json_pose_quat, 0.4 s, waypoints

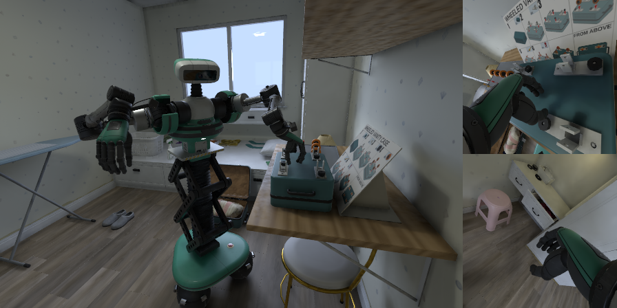R 423 -490 1116, 1 1 -100, 82 -57 0, 42, tips 15 18 125, 21 75 125, 4 76 125, -12 76 122, -28 78 109. L 575 124 1014, -1 -1 -100, -24 -97 1, 36, tips 13 -24 124, 24 -75 126, 7 -75 126, -10 -40 66, -22 -39 60. Base. Camera 1103 -626 1336, -75 59 -30, 63 78 -4
{"right": {"position": [0.423, -0.490, 1.116], "rotation": [0.001, -0.886, -0.464, -0.005], "gripper": 0.042, "thumb": [0.015, 0.018, 0.125], "index": [0.021, 0.075, 0.125], "middle": [0.004, 0.076, 0.125], "ring": [-0.012, 0.076, 0.122], "little": [-0.028, 0.078, 0.109]}, "left": {"position": [0.575, 0.124, 1.014], "rotation": [0.003, 0.992, -0.123, -0.005], "gripper": 0.036, "thumb": [0.013, -0.024, 0.124], "index": [0.024, -0.075, 0.126], "middle": [0.007, -0.075, 0.126], "ring": [-0.010, -0.040, 0.066], "little": [-0.022, -0.039, 0.060]}, "base": [0.000, 0.000, 0.000]}

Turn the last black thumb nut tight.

{"right": {"thumb": [0.015, 0.019, 0.124]}, "left": {"position": [0.562, 0.097, 1.013], "rotation": [0.004, 0.992, -0.123, -0.005], "gripper": 0.044, "thumb": [0.016, -0.016, 0.124], "little": [-0.021, -0.039, 0.060]}}
